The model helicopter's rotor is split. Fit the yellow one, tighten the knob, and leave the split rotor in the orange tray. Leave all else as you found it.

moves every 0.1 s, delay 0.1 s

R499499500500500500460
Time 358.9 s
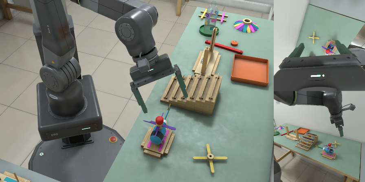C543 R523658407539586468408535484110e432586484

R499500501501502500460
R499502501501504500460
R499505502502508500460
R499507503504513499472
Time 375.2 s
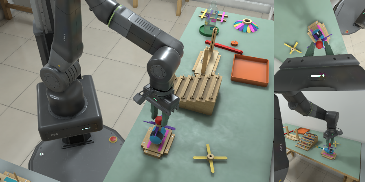C543 R520694423500600500439500579034e456590472

R499499500500557500500
R499500500500556500500
R499500500500556500500
R499499501500557500500
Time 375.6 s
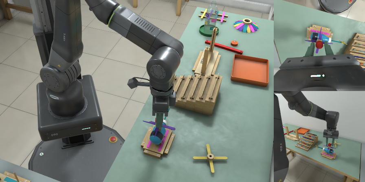C543 R520694422500600500507500600034e456590472

R499499501500557500500
R499499500500556500500
R499500500500556500500
R499499500500557500500
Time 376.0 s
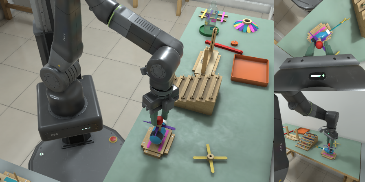C543 R520694423500600500579500561034e456590472

R499499500500557500500
R499499500500556500500
R499500500500556500500
R500500500500557500500
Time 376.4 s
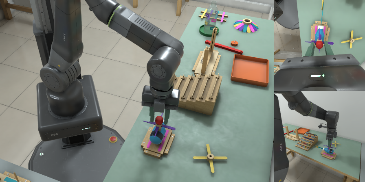C543 R520694423500600500596500472034e456590472

R500499500500557500500
R499499500499556500500
R499499500499556500500
R499499501500557499500
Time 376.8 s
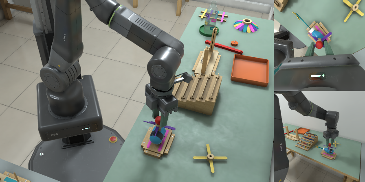C543 R520694422500600500544500410034e456590472

R499499500500551499500
R499500500500531500500
R499500500
hold
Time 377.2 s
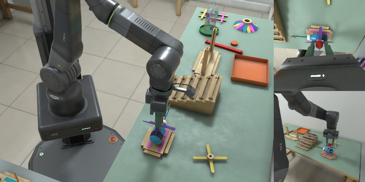C543 R520693422500600500480500402034e456590472

R499499500500500500500
hold
hold
R499499500500500500466
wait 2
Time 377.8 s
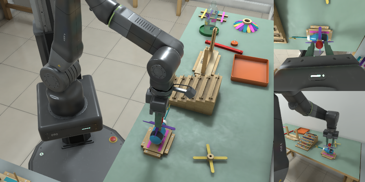C543 R520694422500600500476500403034e456590472

hold
hold
hold
R499500501500494500500
R499500501500474500500
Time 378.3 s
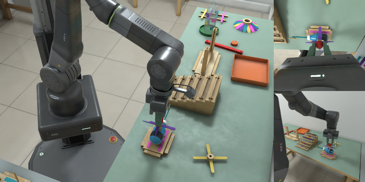C543 R520693422500600500476500403025e456590472

R499500500500455499500
R499500500500446499500
R499500500500444500500
R499500500500443500500
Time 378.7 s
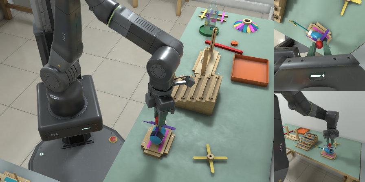C543 R520693422500600500541500409025e456590472

R499500500500443500500
R499500500500443500500
R499500500500444500500
R499500500500444500500
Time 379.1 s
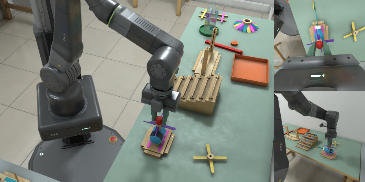C543 R520693423500600500592500460025e456590472

R499500500500443500500
R499500500500443500500
R499500500500444500500
R499500500500444500500
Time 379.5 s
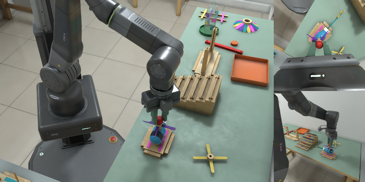C543 R520693423500600500591500541025e456590472

R499500500500443500500
R499500500500443500500
R499500500500443500500
R500500500500444500500
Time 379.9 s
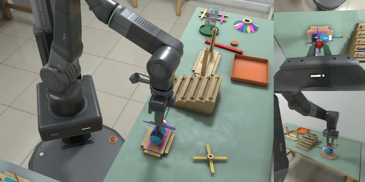C543 R520693422500600500521500598025e456590472

R500500500500444500500
R499500500500443500500
R499500500500443500500
R499500500500444500500
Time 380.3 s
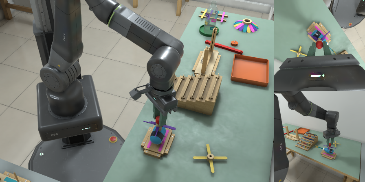C543 R520693422500600500441500581025e456590472

R499500501500444500500
R499500501500443500500
R499500501500443500500
R499500500500443500500
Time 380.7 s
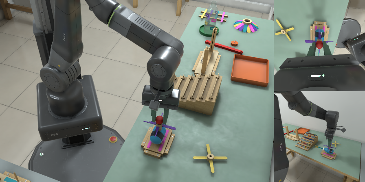C543 R521693422500600500401500510025e456590472

R499501500500444500500
R498501500500444500500
R498501500500449500500
R498501500500469500500
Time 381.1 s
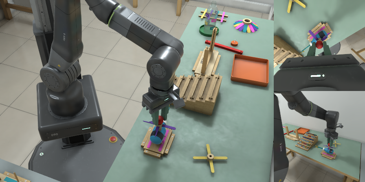C543 R521693423500600500425500434025e456590472

R499501500500489500500
hold
hold
R499499500500500500500
hold
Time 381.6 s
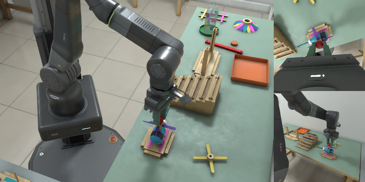C543 R521693423500600500438500421025e456590472

hold
hold
R499500500500500500510
R499500500500500500509
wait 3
R499499500
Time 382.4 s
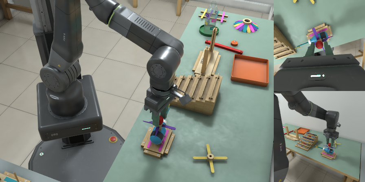C543 R521693422500600500439500421034e456590472

R499499500500503500500
R499500500500521500500
R499500500500543500500
R499500501500554500500
